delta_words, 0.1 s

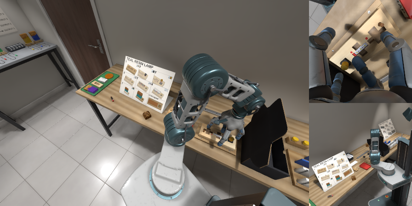R 383 604 338, 1 100 3, 46 -3 89, 52, tips 0 -82 160, 71 0 164, 0 -11 140, -80 0 161. Base. Camera 699, 0 74 67, 100 0 0

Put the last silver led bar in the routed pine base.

R right 0 open 16t500472488i483500501m500490489r507500501 B500500500
